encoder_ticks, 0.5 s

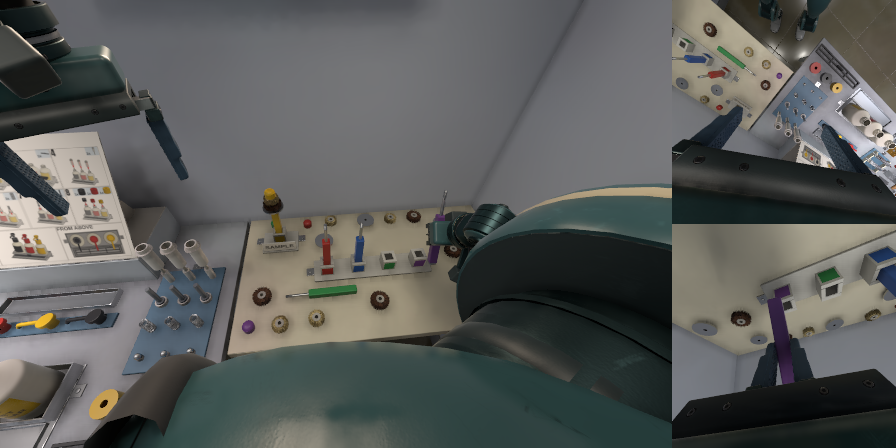R joints -51 47 32 137 26 -70 54, 297 -456 156, 48 -31 -82, 54 84 0, 19. L joints 118 22 -91 94 -63 98 -107, 414 49 448, 0 0 -100, 0 100 0, 110. Torso joints 494. Base. Head -31 47. Camera 97 -41 621, 58 -35 -73, -52 -85 0
1471,2586,2413,3605,2346,1254,2664,19,3393,2300,1010,3112,1330,3158,830,110,494,0,0,2048,1691,2584

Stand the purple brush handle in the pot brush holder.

1478,2418,2313,3552,2000,1569,2654,1,3393,2300,1010,3112,1329,3158,830,110,494,0,0,2048,1691,2584
